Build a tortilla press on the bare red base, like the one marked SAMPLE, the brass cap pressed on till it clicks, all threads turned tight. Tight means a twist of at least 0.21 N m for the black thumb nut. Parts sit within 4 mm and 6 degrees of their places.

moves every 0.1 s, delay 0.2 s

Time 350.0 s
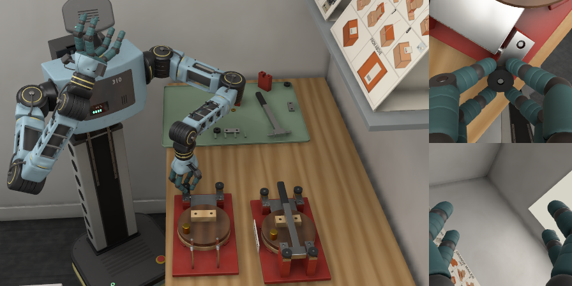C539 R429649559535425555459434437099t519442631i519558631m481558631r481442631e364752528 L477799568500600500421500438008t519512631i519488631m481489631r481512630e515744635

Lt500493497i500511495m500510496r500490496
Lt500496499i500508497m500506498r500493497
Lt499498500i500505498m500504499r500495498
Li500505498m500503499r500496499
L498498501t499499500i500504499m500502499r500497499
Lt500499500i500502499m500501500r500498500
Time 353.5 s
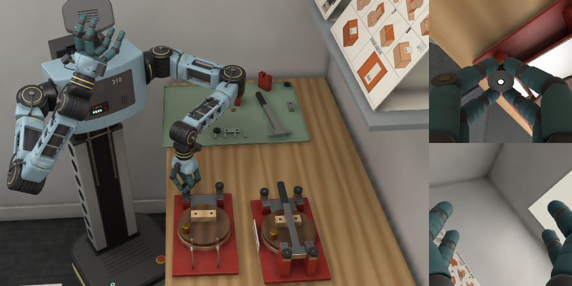C539 R429649560535425555459434437099t519442631i519558631m481558631r481442631e364752528 L476799568499600500570500428005t519511631i519490631m481492630r481511631e515737634

L499499501500572500500t500502500i500498500m500496501r500502500
L499500501500555500500t500504500i500495500m500493501r500504500
L499500501500510500500t499505500i500494500m500493500r500505500e499498498
L499500501500466500500t499510500i500491500m500490500r500509500
L499499501500439500500t499516499i500487500m500486500r500513500
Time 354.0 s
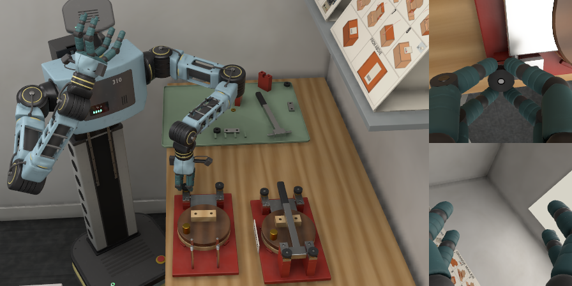C539 R429649560535425555459434437099t519442631i519558631m481558631r481442631e364752528 L476799569500600500480500402010t519513631i519487631m481488631r481513631e515737634

L500499501500431500500t500512500m500489500
L500499501500429500500t500506500e500502500
L500500501500429500500
L500500501500428499500t500499500
L500500500500428500500
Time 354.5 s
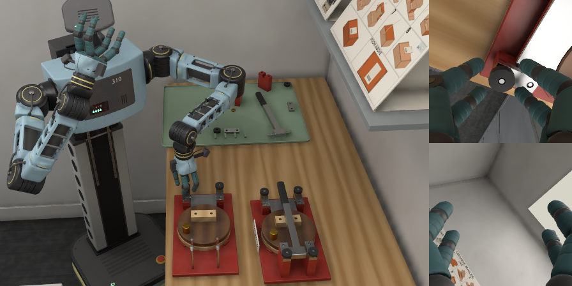C539 R429649560535425555459434437099t519442631i519558631m481558631r481442631e364752529 L476799569500600500564500424038t518528631i519474631m481474631r481526631e515737634

L500499498498429500500e500501500
L501499496497429500500
L503499496497429499500
L505500498497429499500
L507499500497429498500e500501500
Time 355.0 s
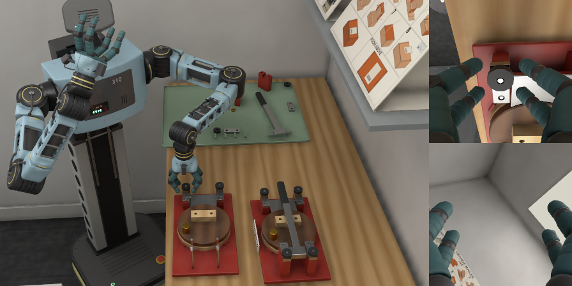C539 R429649560535425555459434437099t519442631i519558631m481558631r481442631e364752528 L477799567501600498598500522038t518527631i519473631m481473631r481527631e515739634

L507499502497429497500e499500498
L507499505498428497500e500501500
L506499507499428497500e499502498
L503499509499429498500
L500499510500429499500
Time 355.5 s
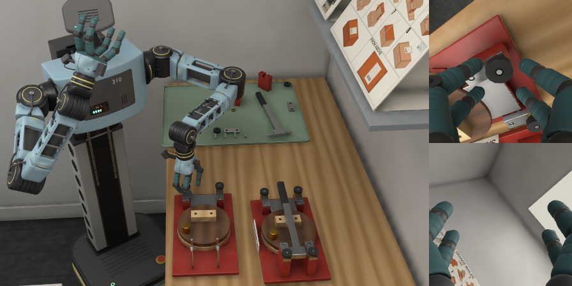C539 R429649560535425555459434437099t519442631i519558631m481558631r481442631e364752528 L480799568507600498525500597038t518527631i519473631m481473631r481527631e515739634

L496500511500429500500
L494500510500429500500e499506500
L492500509500429500500e499505500
L492499506500438499500t500495500i500505500m500505500r500496500e499503499
L494499504500460500500
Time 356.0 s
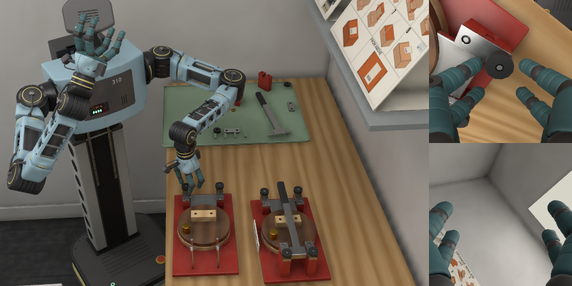C539 R429649560535425555459434437099t519442631i519558631m481558631r481442631e364752528 L479799572505600506426500567038t518527631i519473631m481473631r481527631e515742635

L497500502500481500500t500495500i500505500m500505500r500496500
Lt500495500i500505500m500505500r500496500
Lt500495500i500501500m500505500r500496500
Lt500495500i500499500m500505500r500496500
Lt500501500i500499500m500505500r500496500
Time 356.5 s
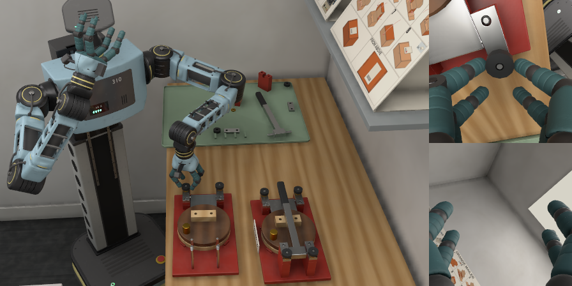C539 R429649560535425555459434437099t519442631i519558631m481558631r481442631e364752529 L478799573502600508404500527026t518520631i519478631m481480631r481522631e515742635

Lm500505500r500496500
Lm500505500r500496500
Lm500505500r500496500
Lm500505500r500496500
Lm500505500r500496500
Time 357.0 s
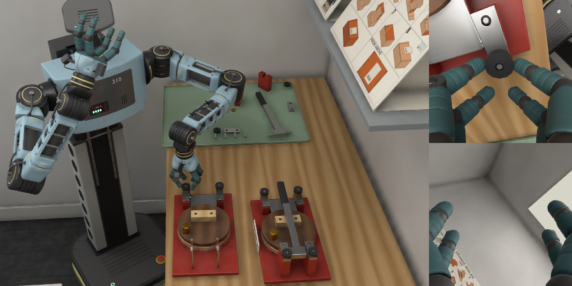C539 R429649560535425555459434437099t519442631i519558631m481558631r481442631e364752529 L478799573502600508404500527028t518521631i519477631m481487631r481516631e515742635

Lm500505500r500496500
Lm500505500r500496500
Lm500504500r500496500
Lr500496500
Lr500496500
